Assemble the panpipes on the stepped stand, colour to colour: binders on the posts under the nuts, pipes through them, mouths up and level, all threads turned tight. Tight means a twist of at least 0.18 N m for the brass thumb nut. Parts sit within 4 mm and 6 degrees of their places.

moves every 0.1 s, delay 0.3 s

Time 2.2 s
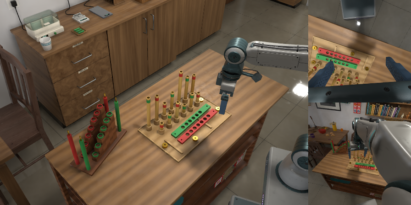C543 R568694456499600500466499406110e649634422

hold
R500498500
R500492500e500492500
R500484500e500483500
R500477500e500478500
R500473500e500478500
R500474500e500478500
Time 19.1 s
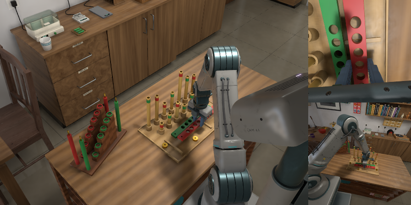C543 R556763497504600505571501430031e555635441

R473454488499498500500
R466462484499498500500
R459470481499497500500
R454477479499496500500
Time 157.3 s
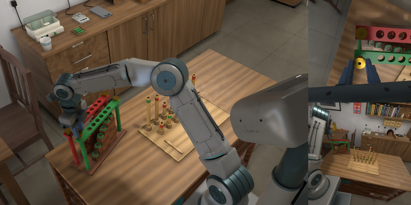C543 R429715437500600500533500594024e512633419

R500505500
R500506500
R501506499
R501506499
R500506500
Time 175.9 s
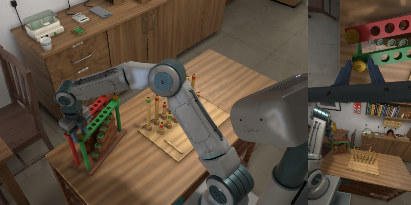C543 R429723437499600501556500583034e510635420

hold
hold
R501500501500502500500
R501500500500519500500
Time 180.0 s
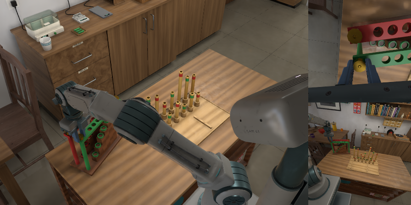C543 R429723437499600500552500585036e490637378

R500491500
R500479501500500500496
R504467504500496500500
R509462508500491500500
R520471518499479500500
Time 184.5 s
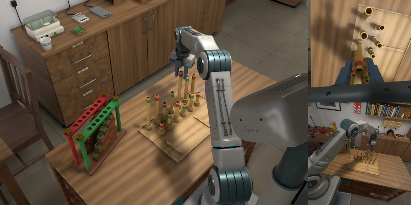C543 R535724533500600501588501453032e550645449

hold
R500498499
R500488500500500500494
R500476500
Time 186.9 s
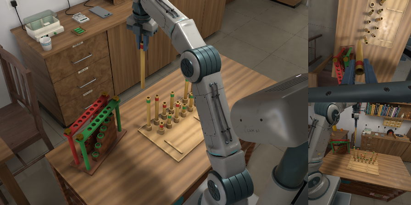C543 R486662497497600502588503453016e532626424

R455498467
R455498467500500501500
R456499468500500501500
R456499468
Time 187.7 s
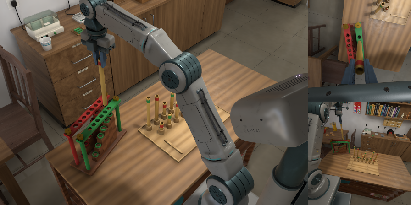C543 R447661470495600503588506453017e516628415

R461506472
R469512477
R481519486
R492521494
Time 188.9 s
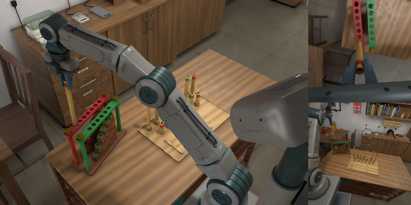C543 R424670452494600503588507453017e502635410

R497526502499500498500
R494537504498500497500e491510502
R493545504498500497500
R495547502498500497500
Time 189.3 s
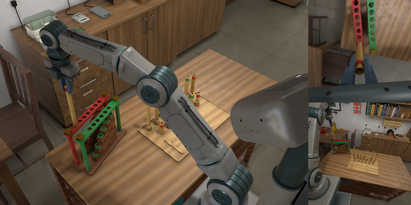C543 R423677452496600503588506453017e502635410

R498547501
R500547500
R500547500
R500545499
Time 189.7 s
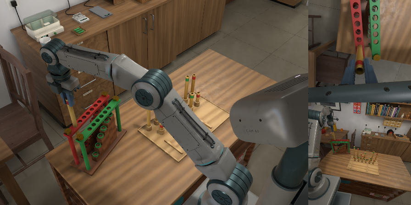C543 R421697453500600501588501452017e499639412

R500538499
R500529499
R500519499
R500513499
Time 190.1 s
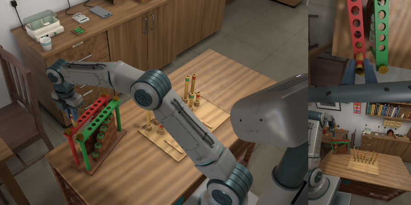C543 R421716454500600501588501452017e498641413

hold
hold
hold
R500500500500500500500
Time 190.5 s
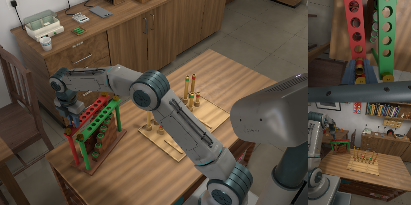C543 R421721454499600501588501452017e497642414

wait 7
R500500500500500500510
hold
hold
hold
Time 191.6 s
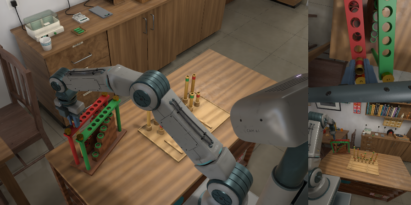C543 R421721453499600501588501452027e497642414

R500497500
R500487500
R501476500500500500505
R506467503
R514466508
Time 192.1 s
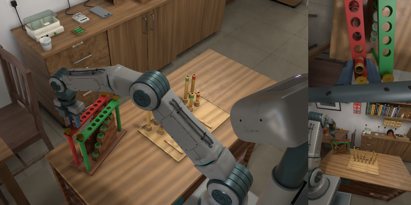C543 R421719453500600501588501452027e498641414

R528478516
R540492523
R548501527
R550503528
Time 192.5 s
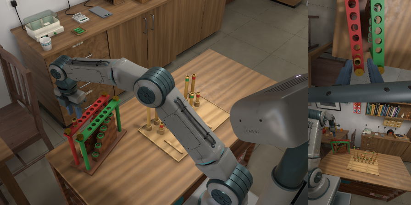C543 R427707457499600501588501452032e503636413

R550503528
R549503528
R549503528
R549504528
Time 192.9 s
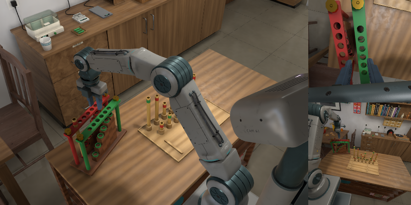C543 R448708468499600501588501452032e516629416

R550503528
R550503528
R549503527499499500500
R548505527
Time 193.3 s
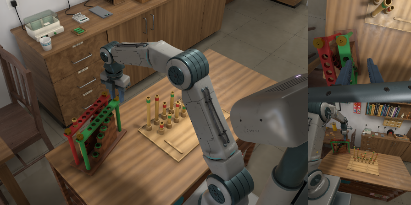C543 R469710480499600501588501452032e526625418

R544510525
R537515521
R523520513
R510521506
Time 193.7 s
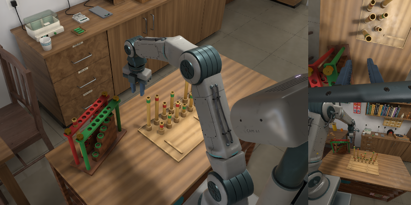C543 R489712492499600500588501453032e535624422

R502514501
hold
R500500500
hold
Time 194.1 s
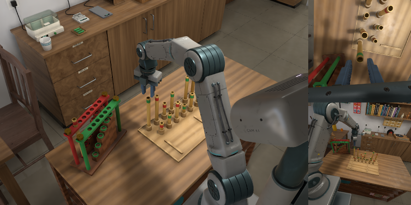C543 R495720495499600500588501453032e536626425

R500502500
R500509499
R500517499
R500522499
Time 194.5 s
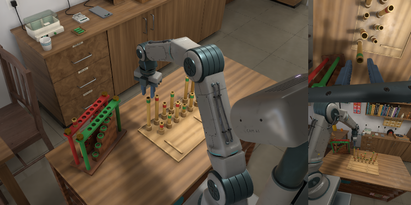C543 R495720495499600501588501453032e536626425

R500522500
R500516500
R500510500
R500505499
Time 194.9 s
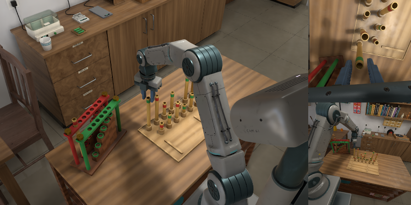C543 R495728495500600501588501453032e535628428

hold
hold
R500499500500500500479
hold
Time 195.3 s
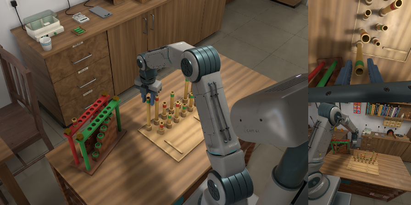C543 R495731495500600501588501453032e534629429

hold
hold
R500497500
R500487500
R500475500
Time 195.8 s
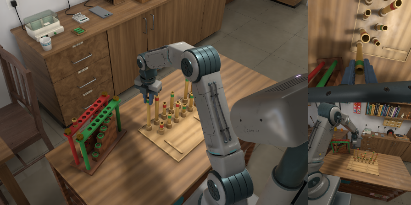C543 R495731495500600501588501453017e534629429

R499462499
R496453498
R491449494
R485450488
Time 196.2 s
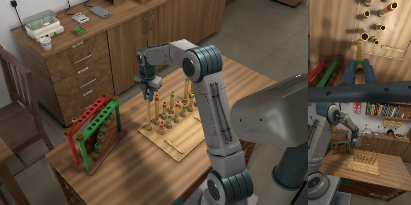C543 R495721495499600501588501453017e536626425

R477454482
R470460477
R465467473
R462473471
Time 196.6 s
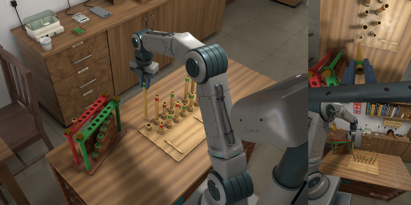C543 R487698489499600501588501453017e536621418

R460476470
R459477469500500500500
R460478469
R460478469
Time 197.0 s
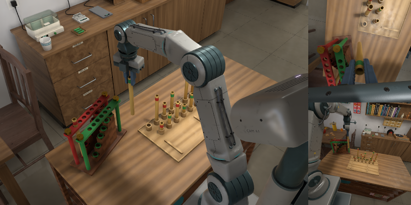C543 R473688478499600501588501453017e532620413

R460478469
R460477469
R460477470
R461480471
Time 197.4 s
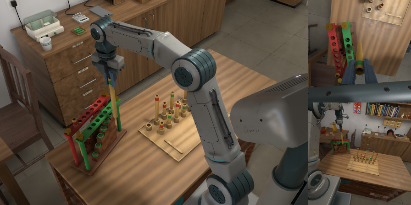C543 R456678465499600501588501453017e525621410

R466489474
R474500480
R486511489
R494517496
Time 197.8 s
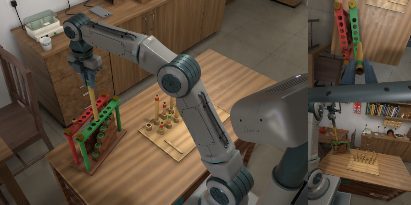C543 R440670452500600500588501453017e515625408

R499513499
hold
hold
hold
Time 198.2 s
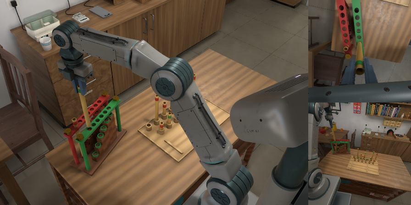C543 R436676449499600500588501453017e513626408

hold
R500501500
R500504500
R501509499
R501514499
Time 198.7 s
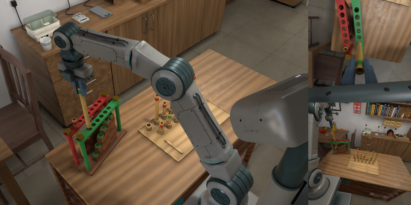C543 R436676449499600500588501453017e513626408

R500518500e500499496
R500529500
R500541500
R500548500
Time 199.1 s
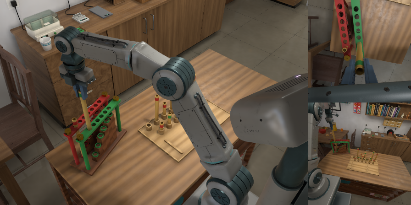C543 R436681449499600500588501453017e514626407

R500549501
R500550500
R500549500
R501542500
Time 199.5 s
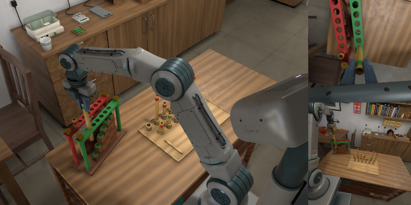C543 R436703449500600500588500453017e512627408

R500533500
R500521499
R500514499
R500506500
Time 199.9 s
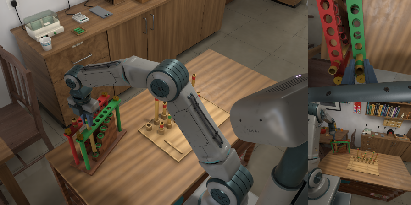C543 R436718449499600500588501453017e510630411

hold
hold
R500501500500500500510
hold
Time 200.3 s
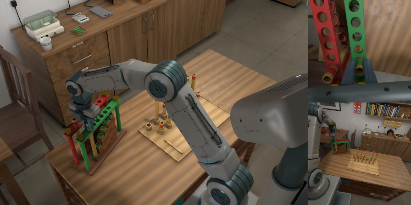C543 R436722449499600500588501453016e509631411

hold
hold
R501493500
R501483500
R502472502500500500506
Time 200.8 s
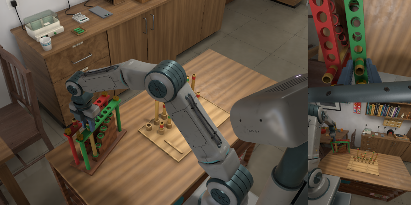C543 R436722449499600500588501453027e509631411

R505465504
R514470511
R525484521
R535497529
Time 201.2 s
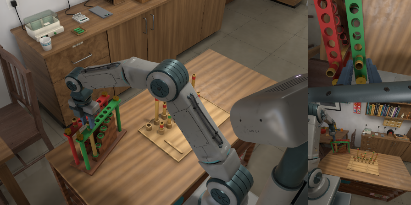C543 R436714450499600500588501453033e512628410

R539504532
R541506533
R542506533
R542507534
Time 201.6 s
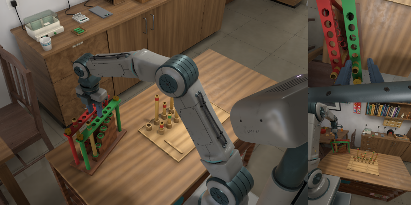C543 R448708459499600500588501453033e519625412

R541507534
R541507533
R541506533
R542506533
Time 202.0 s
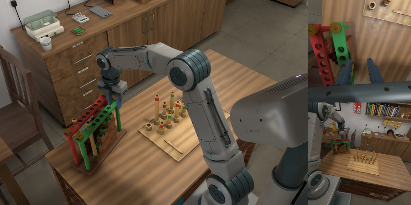C543 R465711473499600500588501453033e527624416

R542507533
R541507533
R541506533
R538510531
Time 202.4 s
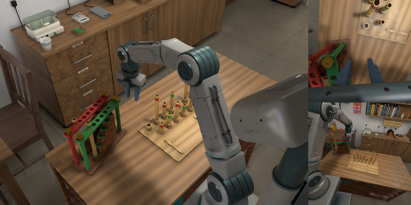C543 R483714487499600501588501453033e533624422

R534515528
R524520520
R513522511
R504518503
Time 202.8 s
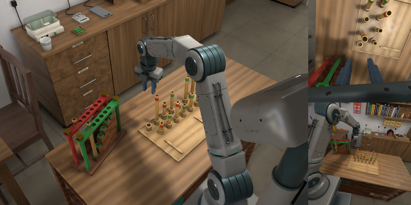C543 R502719502500600500588501453033e539628429

R501509501
hold
hold
hold
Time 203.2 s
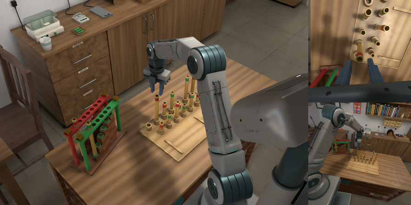C543 R505725505500600501588501453033e539630432

R500508499
R500517499
R500523499
R500522499
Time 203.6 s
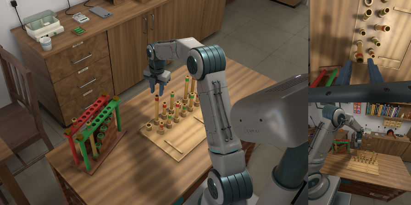C543 R505727505500600501588501453033e539630432

R500516499
R500510500
R500505500
hold
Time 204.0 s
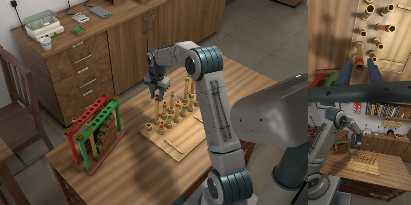C543 R505736504500600501588500453033e538633435

hold
R500499500500500500479
hold
hold
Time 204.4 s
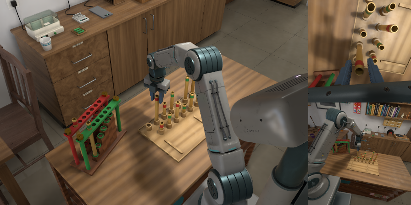C543 R505737504500600501588500453033e538633436

hold
R500498500
R500489500500500500494
R500477500
R499464499e501488486
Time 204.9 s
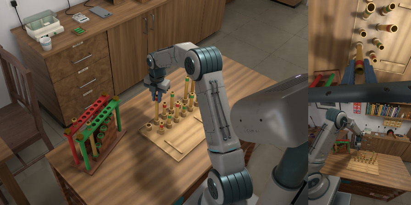C543 R505737504500600501588500453017e538633436

R497456496
R490452489
R483455481
R475463473
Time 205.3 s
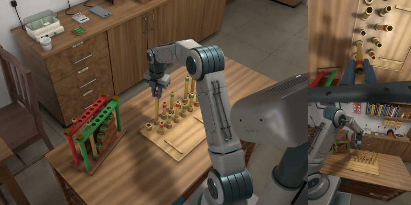C543 R505723504500600501588501453017e539629430

R470470468500500500500
R466474466
R465475467
R463476469
